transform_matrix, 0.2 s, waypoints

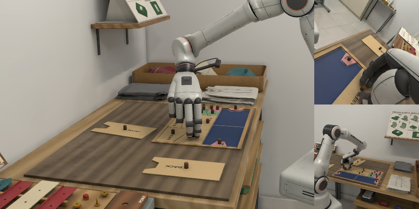R 477 216 36, -3 1 -100, -60 80 3, 20, tips 21 46 176, 34 87 178, 9 87 178, -14 57 94, -30 55 85. Base. Camera -323 1276 503, 65 -71 -27, -75 -66 -3
matrix: -0.796 -0.605 -0.031 0.477 -0.605 0.796 0.014 0.216 0.016 0.030 -0.999 0.036; gripper: 0.020; thumb: 0.021 0.046 0.176; index: 0.034 0.087 0.178; middle: 0.009 0.087 0.178; ring: -0.014 0.057 0.094; little: -0.030 0.055 0.085
base: 0.000 0.000 0.000

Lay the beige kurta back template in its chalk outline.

matrix: -0.796 -0.605 -0.030 0.477 -0.605 0.796 0.014 0.216 0.015 0.030 -0.999 0.039; thumb: 0.021 0.047 0.176
